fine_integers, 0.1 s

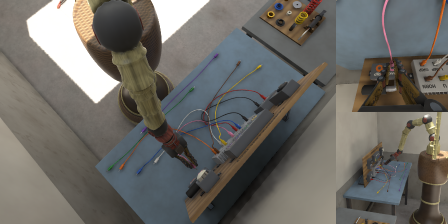R 703 -64 92, 70 15 -70, -21 98 1, 12. Base. Camera 679 -135 1046, -25 12 -96, 55 83 -4
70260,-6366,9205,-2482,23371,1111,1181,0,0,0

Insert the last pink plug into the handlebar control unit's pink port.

71266,-6178,9125,-2477,23381,1112,15,6,2,1
